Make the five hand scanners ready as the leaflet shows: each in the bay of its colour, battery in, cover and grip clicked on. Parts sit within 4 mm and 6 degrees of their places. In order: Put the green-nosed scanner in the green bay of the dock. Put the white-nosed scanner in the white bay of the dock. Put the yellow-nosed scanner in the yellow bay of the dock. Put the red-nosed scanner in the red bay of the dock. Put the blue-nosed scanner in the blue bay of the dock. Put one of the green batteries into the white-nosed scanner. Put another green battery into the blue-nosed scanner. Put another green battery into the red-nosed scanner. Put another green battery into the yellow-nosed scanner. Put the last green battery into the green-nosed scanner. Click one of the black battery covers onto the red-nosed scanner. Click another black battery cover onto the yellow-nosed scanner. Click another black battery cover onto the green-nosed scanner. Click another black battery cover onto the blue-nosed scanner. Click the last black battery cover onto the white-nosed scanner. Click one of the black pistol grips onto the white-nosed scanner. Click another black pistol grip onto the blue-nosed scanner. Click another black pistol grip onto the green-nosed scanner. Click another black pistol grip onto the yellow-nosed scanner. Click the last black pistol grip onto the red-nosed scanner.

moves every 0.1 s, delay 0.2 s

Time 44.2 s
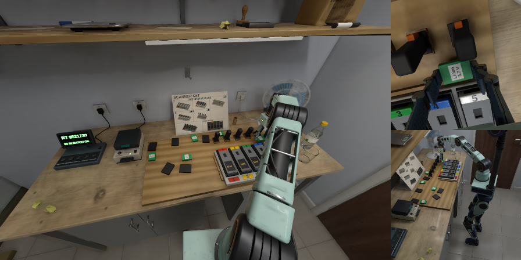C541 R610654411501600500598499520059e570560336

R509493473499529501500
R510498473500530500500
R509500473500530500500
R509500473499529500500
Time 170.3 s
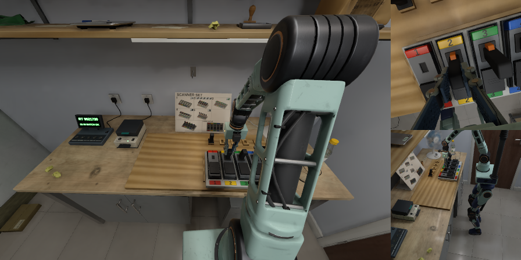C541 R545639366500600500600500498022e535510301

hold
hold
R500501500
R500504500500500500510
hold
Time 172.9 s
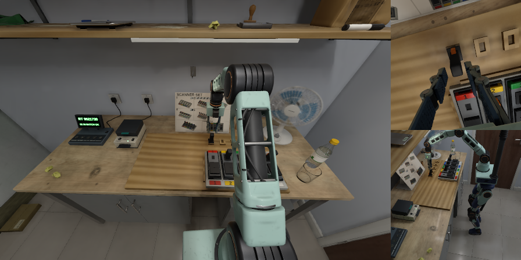C541 R526636407500600499600500499038e528530328

R500520501
R500525501
R500523500
R500516499
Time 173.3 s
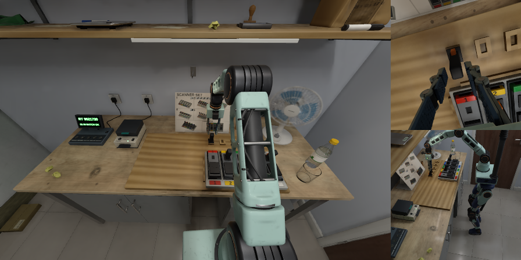C541 R526641408500600500600500499038e528532329

R500508500
hold
R500501500
R500500500500500500475
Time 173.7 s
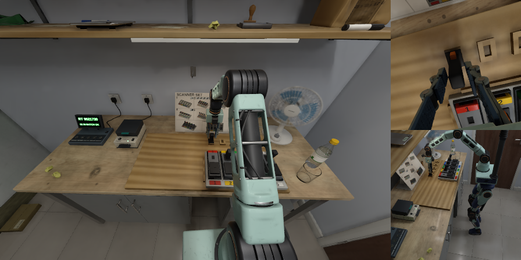C541 R526648408500600500600500499038e528534331

hold
hold
hold
hold
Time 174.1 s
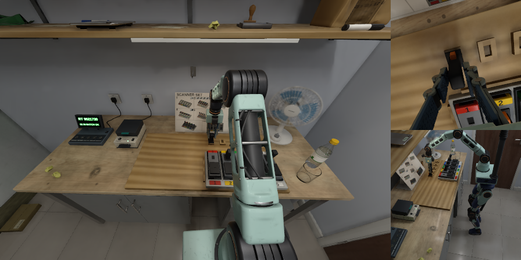C541 R525648407500600500600500499024e528534331

hold
R500497500
R500485500
R500473497
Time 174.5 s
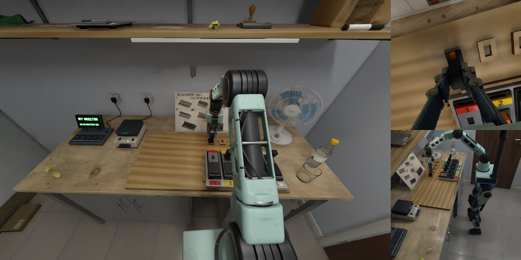C541 R526648407500600500600500499023e528534331

R500473481
R499479463
R498482452
R498484447
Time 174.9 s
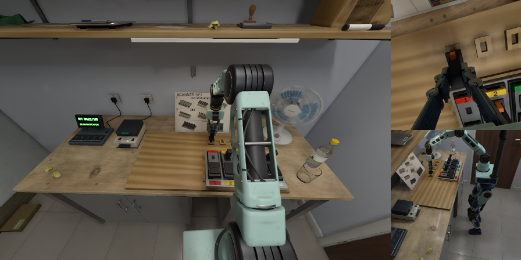C541 R526639404500600500600500499023e528528326

R499490445
R499494446
R499497454
R499498464
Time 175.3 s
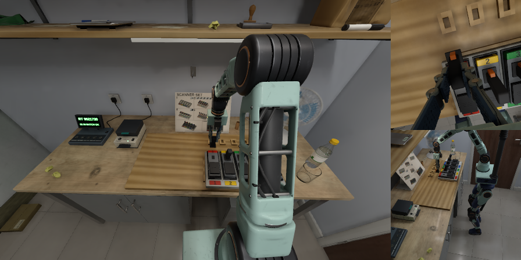C541 R525633382500600501600500499023e528514308

R499499481
R499500493
hold
hold
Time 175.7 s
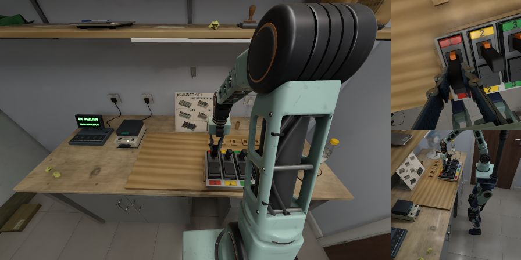C541 R525632366500600500600500499023e528508297

R500506501
R500512501
R500513501
R500509501
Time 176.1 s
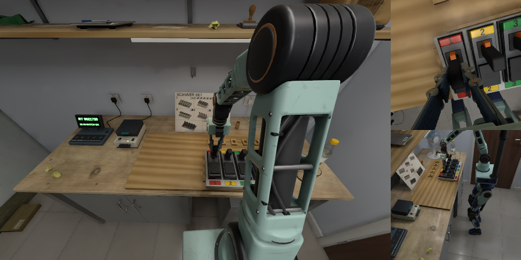C541 R525633366500600500600500499023e528508298

R500507500
R500507500
R500508500
R500508500
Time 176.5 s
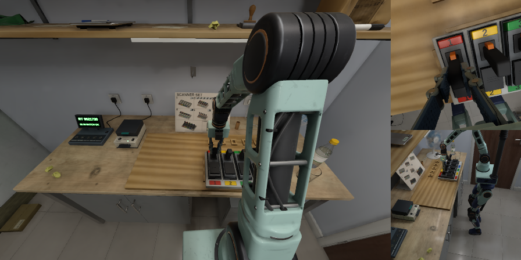C541 R525638366500600500600500499023e528510301

R500512500
R500515500
R500515500
hold
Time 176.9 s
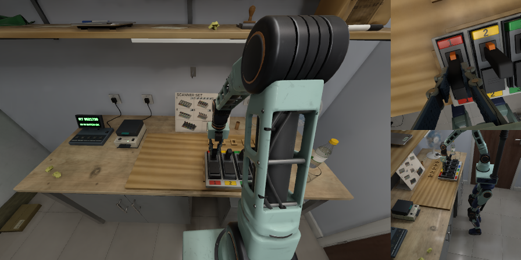C541 R524639367500600500600500499023e528510303

hold
R500505500
R500496500
R500494500
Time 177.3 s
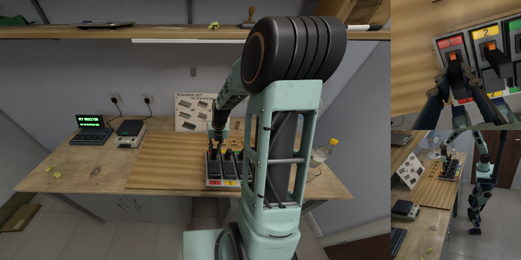C541 R524639367500600500600500499022e528510303

hold
hold
hold
R500502500
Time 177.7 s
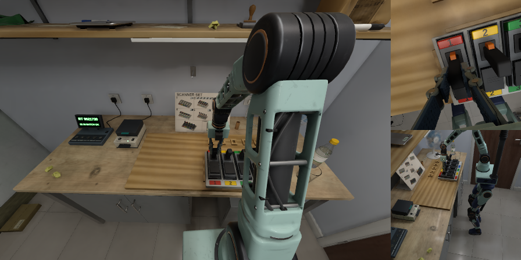C541 R524638366500600500600500499023e528510301

R500504500499500500510
R500503500
R500501500
hold
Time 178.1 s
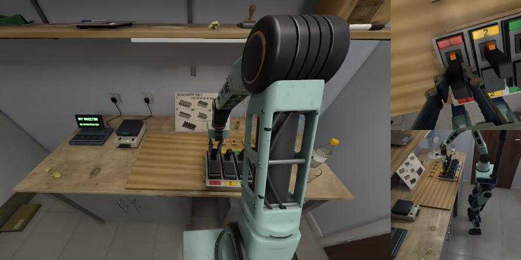C541 R524639366500600499600500499030e528510301

hold
hold
R500480500
R501460499500500500540
R505454495501500500540
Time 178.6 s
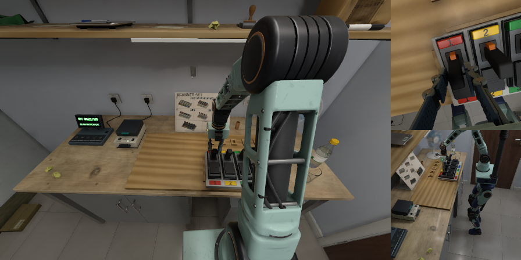C541 R524638366500600499600500499033e528510302

R511459491500500500540
R516458488499500500537
R518459485
R516464486
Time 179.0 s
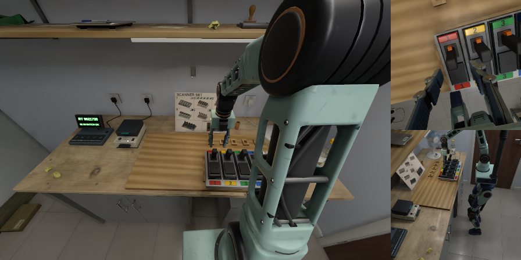C541 R528619364500600500600500499062e529505290

R513472489500499500500
R507486495
R503496499
hold
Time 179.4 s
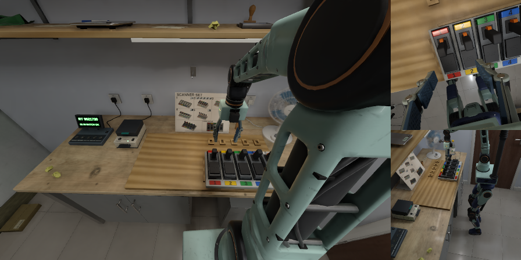C541 R534605358500600500600500500080e531502278

hold
hold
hold
hold
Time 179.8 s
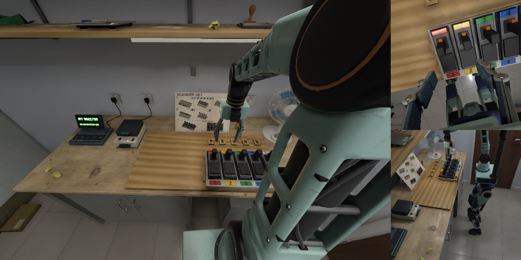C541 R534604358500600500600500500080e531502277

hold
hold
hold
hold
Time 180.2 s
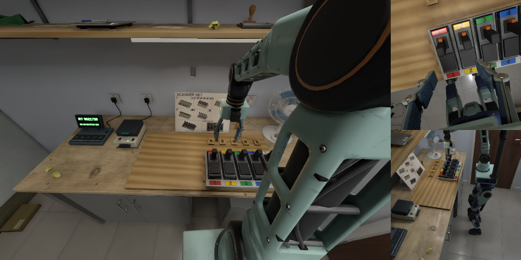C541 R534604358500600499600500500080e531502277

hold
hold
hold
hold
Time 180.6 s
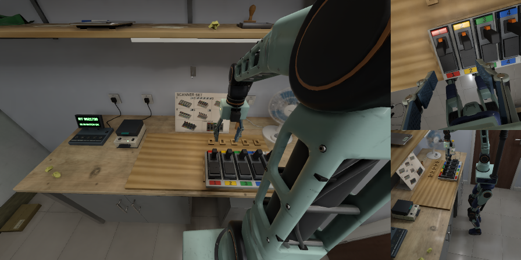C541 R534604358500600499600500500080e531502277

done
